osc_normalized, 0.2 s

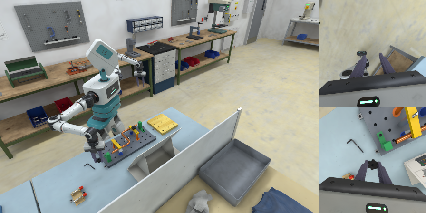R 324 -569 118, 1 -1 -100, 92 40 0, 35. L 201 470 183, 0 0 -100, 98 17 0, 50. Base. Camera 1021 -1233 1147, -27 78 -56, 95 32 -2

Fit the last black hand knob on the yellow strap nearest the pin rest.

[0.030, 0.279, 0.106, 0.003, 0.002, 0.320, 1.00, 0.000, 0.000, 0.000, 0.000, 0.000, 0.000, 0.22, 0.000, 0.000, 0.000]
